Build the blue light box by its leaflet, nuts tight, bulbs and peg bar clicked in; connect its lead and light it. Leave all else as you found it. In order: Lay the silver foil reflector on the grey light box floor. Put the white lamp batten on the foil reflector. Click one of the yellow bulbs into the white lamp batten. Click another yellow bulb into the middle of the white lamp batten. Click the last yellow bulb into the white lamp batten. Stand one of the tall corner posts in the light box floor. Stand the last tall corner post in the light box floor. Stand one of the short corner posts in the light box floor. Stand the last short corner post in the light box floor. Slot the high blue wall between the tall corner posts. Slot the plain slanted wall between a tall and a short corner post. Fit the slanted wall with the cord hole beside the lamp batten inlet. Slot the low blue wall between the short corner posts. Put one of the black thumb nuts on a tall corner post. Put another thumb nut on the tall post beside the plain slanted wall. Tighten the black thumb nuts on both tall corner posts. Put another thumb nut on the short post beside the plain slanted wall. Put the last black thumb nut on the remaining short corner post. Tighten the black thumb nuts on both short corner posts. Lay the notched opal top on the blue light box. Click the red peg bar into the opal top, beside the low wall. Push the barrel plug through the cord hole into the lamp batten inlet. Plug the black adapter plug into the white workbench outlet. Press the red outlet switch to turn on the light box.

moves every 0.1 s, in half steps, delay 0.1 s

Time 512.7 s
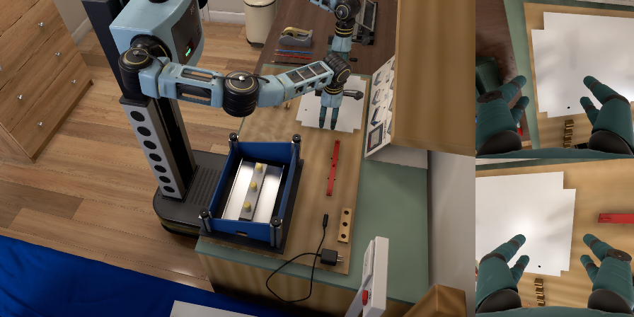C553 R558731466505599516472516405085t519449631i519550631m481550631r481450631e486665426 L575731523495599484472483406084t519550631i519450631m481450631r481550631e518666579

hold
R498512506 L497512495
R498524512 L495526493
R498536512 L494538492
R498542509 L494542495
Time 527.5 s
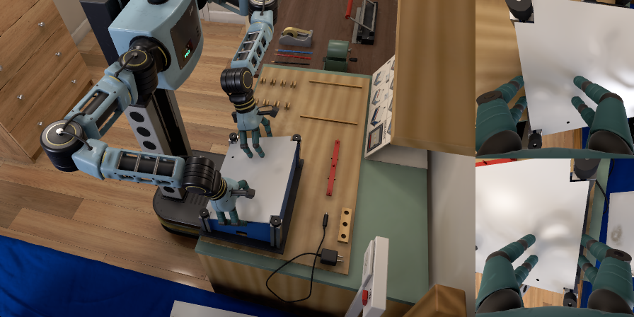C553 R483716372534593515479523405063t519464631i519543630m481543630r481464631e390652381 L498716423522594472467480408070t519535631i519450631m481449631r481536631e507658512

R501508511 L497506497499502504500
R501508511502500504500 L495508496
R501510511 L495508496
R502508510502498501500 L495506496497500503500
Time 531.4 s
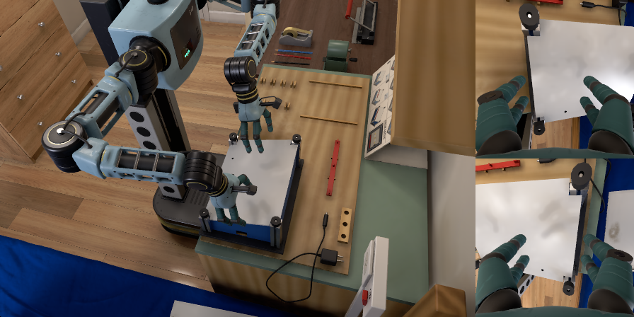C553 R483709371530594517479524405084t519450631i519550631m481551631r481450631e392652381 L498709425518594472468479408085t519550631i519449631m481449631r481550631e508656515

hold
hold
R497472503 L497474503
R499450502e500506497 L497452503
R499438502 L497442503
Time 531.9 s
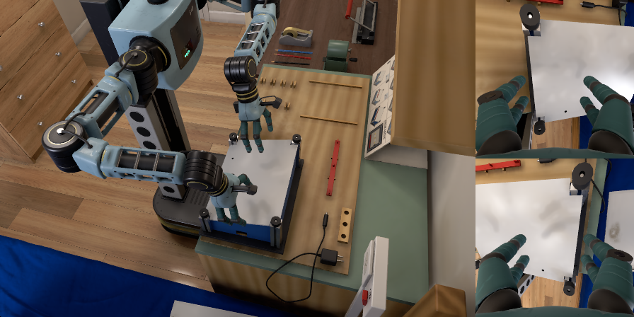C553 R483709371530594517479524405084t519450631i519550631m481551631r481450631e392652381 L498708425518594472468479408085t519550631i519449631m481449631r481550631e509655515

R497444503 L497448503
R497464503 L499466502
hold
R500492503
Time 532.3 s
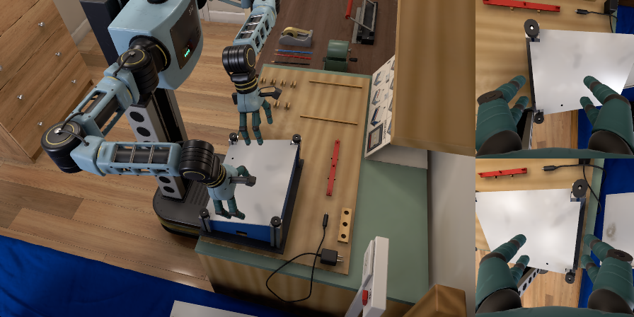C553 R483700371531594517479524405084t519450631i519550631m481551631r481450631e392653381 L498700425518594472468479408085t519550631i519449631m481449631r481550631e508651515

hold
hold
hold
B500498500
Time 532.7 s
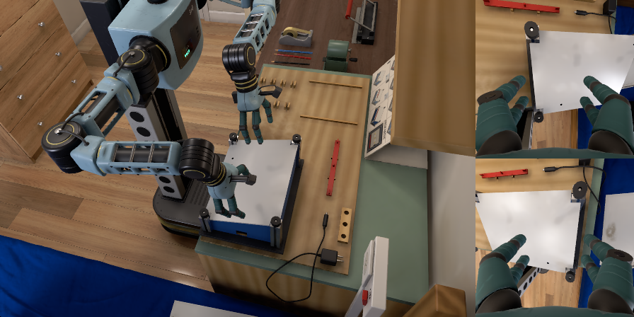C553 R483699371530594517479524405084t519450631i519550631m481551631r481450631e392653381 L498699425518594472468479408085t519550631i519449631m481449631r481550631e508651514

B500492500
B500482500
B500472500
B500464500
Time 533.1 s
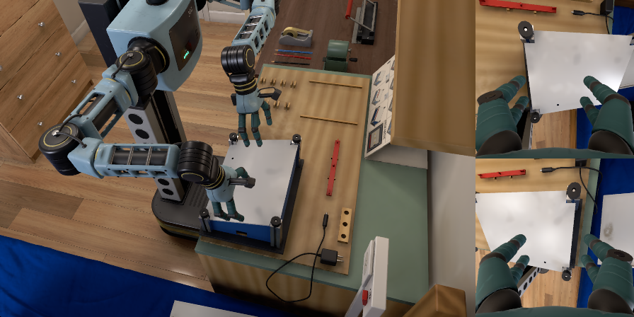C553 R482699367530594517479524405084t519450631i519550631m481551631r481450631e391653377 L497699421518594472468479408085t519550631i519449631m481449631r481550631e507651511

B500457500
B499452500
B499448501
B500445501
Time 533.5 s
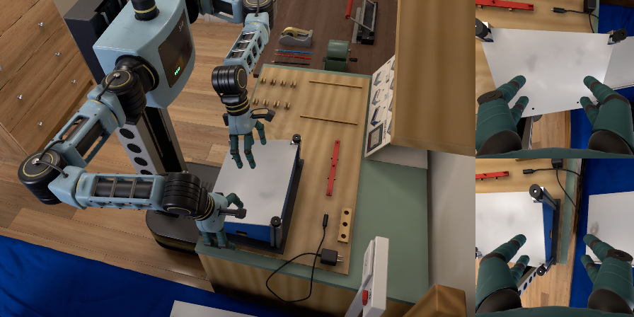C553 R476699348530594517479524405084t519450631i519550631m481551631r481450631e386653360 L491699402518594472468479408085t519550631i519449631m481449631r481550631e502651494

L499498504 B500444500
B500445500
B500447500
B500451500
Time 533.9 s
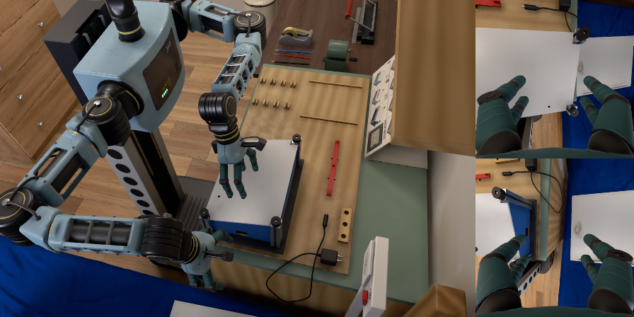C553 R469699323530594517479524405084t519450631i519550631m481551631r481450631e378653332 L484699377518594472468479408085t519550631i519449631m481449631r481550631e494651467

B499458500
B499465500
B500473500
B500482500
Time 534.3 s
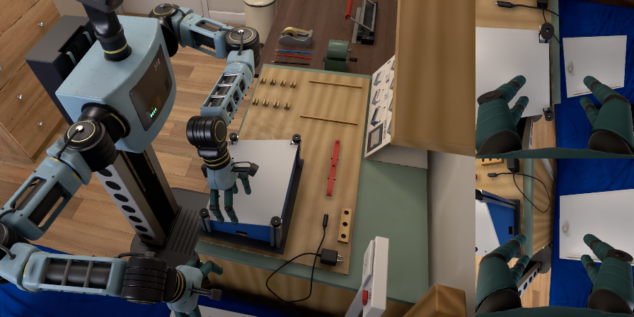C553 R464699308530594517479524405084t519450631i519550631m481551631r481450631e373653318 L479699362518594472468479408085t519550631i519449631m481449631r481550631e490651452

B500492500
hold
hold
hold
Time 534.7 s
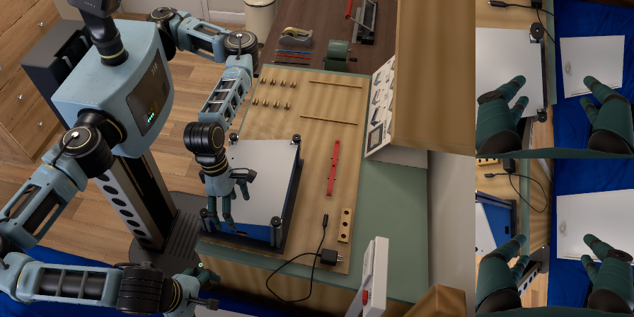C553 R464699307530594517479524405084t519450631i519550631m481551631r481450631e373653316 L479699361518594472468479408085t519550631i519449631m481449631r481550631e489651450

R497498497e503508500 Le495504493
Re504516498 L497498497e495508496
Re504528498 Le497514497
Re505536497 Le497520497
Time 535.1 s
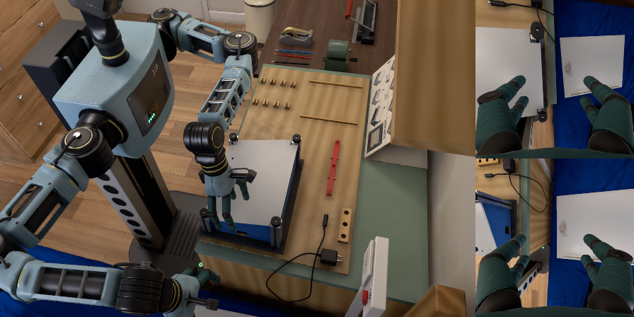C553 R463699306530594517479524405084t519450631i519550631m481551631r481450631e373654316 L479699360518595472468479408085t519550631i519449631m481449631r481550631e489651450

Re508542496 Le495524496
R499498504e508546496 L499498504e494526495
Re511546496 Le494526495
Re511544496 Le494524495
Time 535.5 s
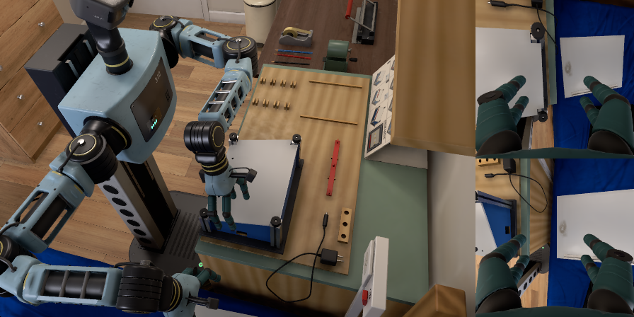C553 R464699306530594517479524405084t519450631i519550631m481551631r481450631e374660315 L479699360518594472468479408085t519550631i519449631m481449631r481550631e489655450

R499498502e509536495 L497500503e494522495
R497500503e508528496 Le496516499
hold
hold
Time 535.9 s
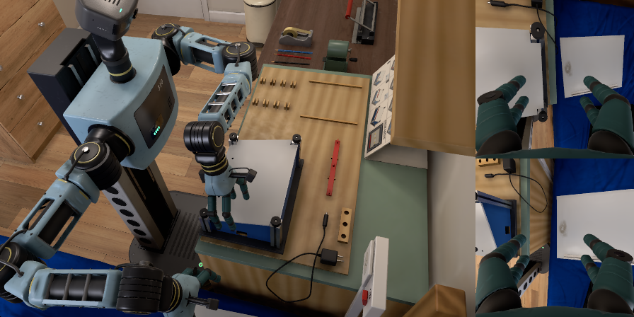C553 R464699306530594517479524405084t519450631i519550631m481551631r481450631e375666315 L479699360518594472468479408085t519550631i519449631m481449631r481550631e488658449

hold
hold
R506480508500506503500t500492500i500508500m500507500r500492500 L506472508t500492500i500508500m500508500r500492500
R514462514499516507500 L517450517500498500500t500488500i500511500m500511500r500489500
R522460523499534514500i500506500 L544452541502486501500t500488500i500511500m500511500r500489500
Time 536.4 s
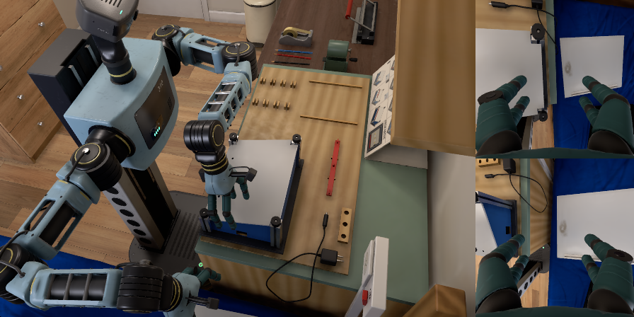C553 R464698306530594517477524406092t519445632i519554631m481554631r481446632e375667314 L480697361518594472468479408077t519546631i519453631m481453631r481547631e488658449

R528474528499550523500 L572474567505474504500t500488500i500511500m500511500r500489500
R532488531503564528500 L594496584506462505500t500488500i500511500m500511500r500488500
R531494528506568531500 L604506590508456506500t500488500i500512500m500512500r500488500
R527496524509570530500 L608510593509448508500i500512500m500512500r500488500
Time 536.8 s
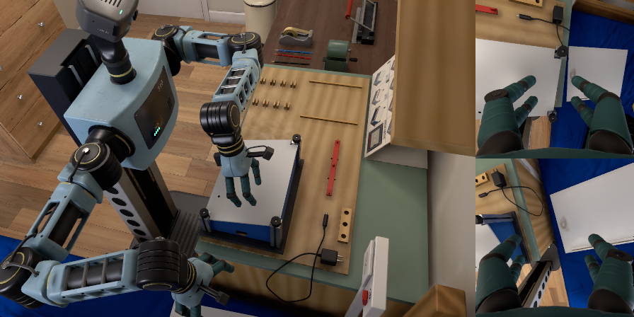C553 R469694310521597510449520416099t519442631i519558631m481558631r481442631e384666312 L492693371520595477482480404048t519530631i519466631m481466631r481533631e492656456

R524496522510570529500 L606510592508442509500t500494500i500507500m500507500r500494500
R522496521513570529500 L605510593510438510500i500506500m500506500r500494500
R522496521516570528500 L606510594508434512500t500496499i500505499m500505499r500494499
R524496522518570525500 L608510593508432512500t500490497i500515496m500515496r500485496
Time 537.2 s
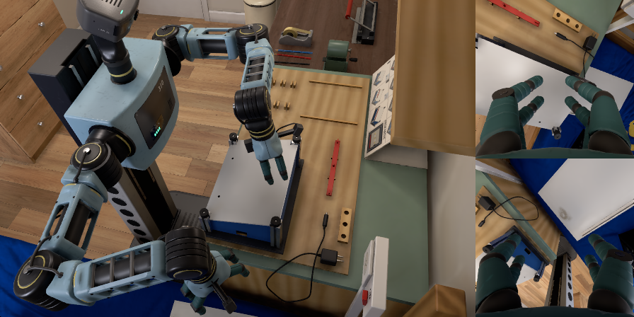C553 R472693314508599511418513445099t519442631i519558631m481558631r481442631e395666310 L509694386520597488515484402031t519523631i519476631m481475631r481524631e498657467

R524496522521570522500 L608508593506430512500t500499500i500502500m500502500r500499500
R525496523523570519500 L608508593504430514500t500503501
R525496523525568517500 L606508594503430513500
R525498523524562515500 L606510594501432514500
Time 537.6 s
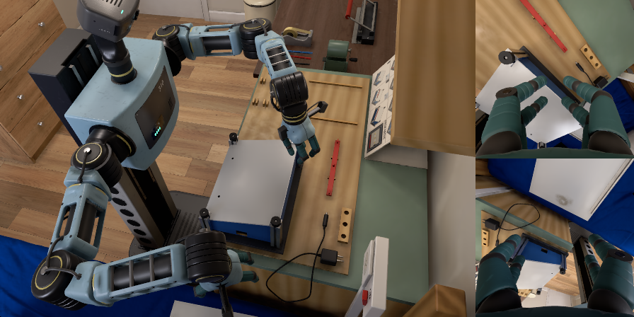C553 R477693317502598521402506483099t519442631i519558631m481558631r481442631e403666309 L528696401515599497553490416025t519521631i519480631m481480631r481520631e500658474

R525502523521552509500 L606512594500434513500
R519512518513536506500 L605516593500436513500i500499500
R511522514 L602524591498440512500
R505520509503506500500 L591550582497444510500
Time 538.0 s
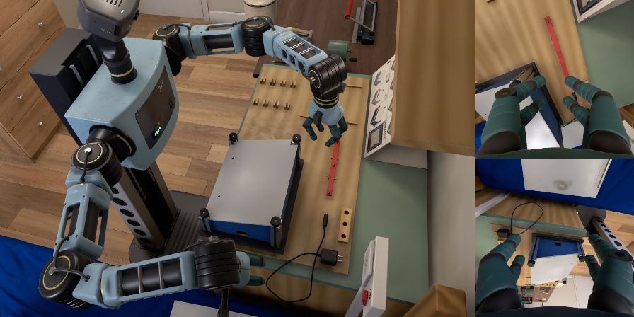C553 R481694320504595531401500512099t519442631i519558631m481558631r481442631e406667310 L545698416506600501581496441027t519522631i519479631m481479631r481521631e501659479

L575578569496450507500
L552606547498460506500
R499500502 L528620528497470503500
L511618514
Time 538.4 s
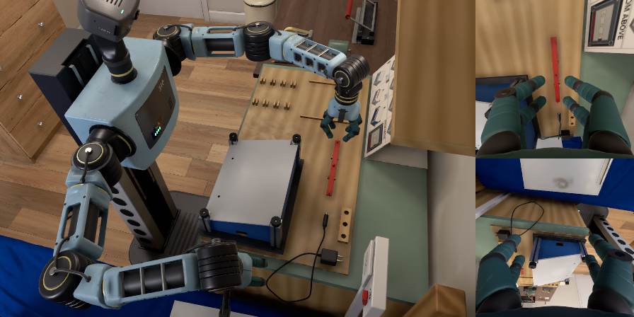C553 R481696321504595532401500513099t519442631i519558631m481558631r481442631e406667309 L557711426500600501594500466028t519522631i519478631m481478631r481522631e502664479

L502606507498492499500
L497582503
R497498503 L497560500
L497534500
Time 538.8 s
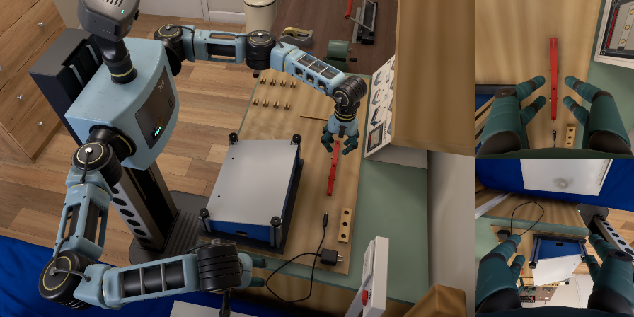C553 R481696321504595532401500513099t519442631i519558631m481558631r481442631e406667309 L558728427500600500596500471028t519522631i519478631m481478631r481522631e502672480

L499516502
L497506503
hold
hold
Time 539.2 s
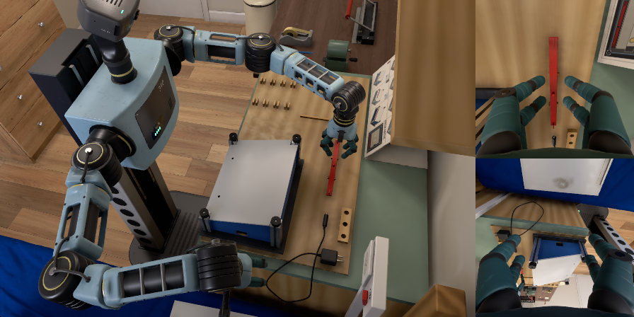C553 R481696321504595532401500513099t519442631i519558631m481558631r481442631e406667309 L558731427500600500596500471028t519522631i519478631m481478631r481522631e502674480

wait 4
L496500502
hold
hold
hold
L490508484
L484520466
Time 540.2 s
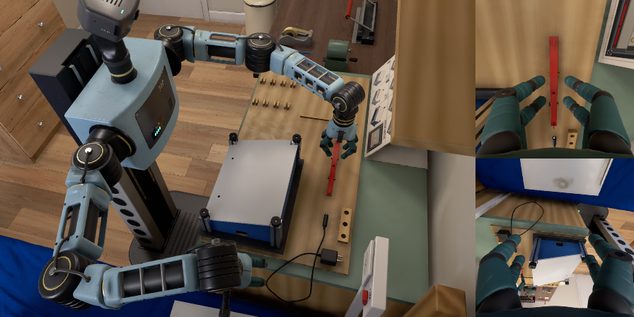C553 R481696321504595532401500513099t519442631i519558631m481558631r481442631e406667309 L558732427500600500596500471028t519522631i519478631m481478631r481522631e502674480

L482534459
L483542463
L488542477
L492538491
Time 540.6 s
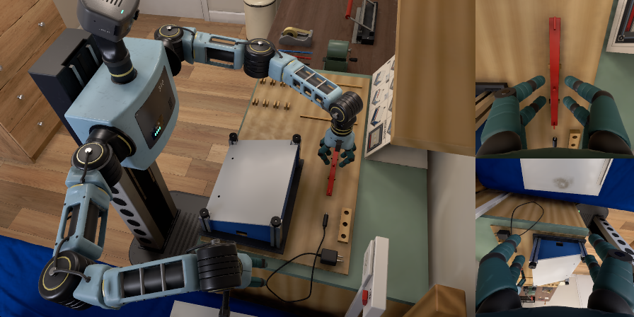C553 R481696321504595532401500513099t519442631i519558631m481558631r481442631e406667309 L556736421500600500596500471028t519522631i519478631m481478631r481522631e501676475

L496524499
hold
hold
hold
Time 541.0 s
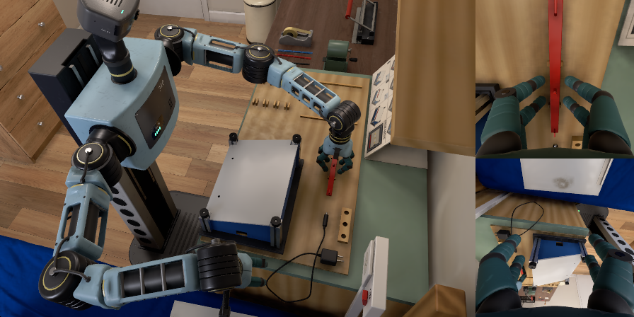C553 R481696321504595532401500513099t519442631i519558631m481558631r481442631e406667309 L555741420500600500596500471028t519522631i519478631m481478631r481522631e500678473

hold
Lt500495500i500505500m500505500r500495500
hold
Lt500495500i500505500m500506500r500494500
Lt500495500i500505500m500506500r500494500
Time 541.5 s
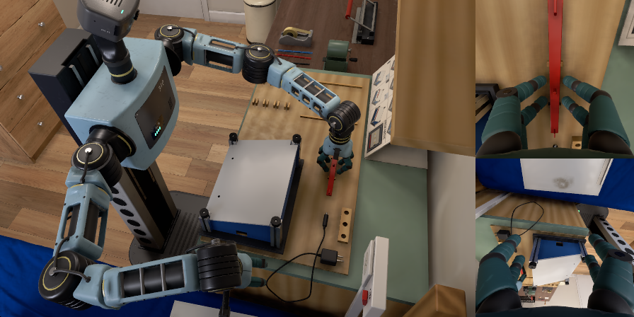C553 R481696321504595532401500513099t519442631i519558631m481558631r481442631e406667309 L555742420500600500596500471021t519518631i519481631m481482631r481518631e500679473

Lt500495500i500505500m500506500r500495500
Lt500495500i500505500m500506500r500494500
Lt500499499i500501499m500502499r500498499
Lt500492496i500512495m500513494r500487494
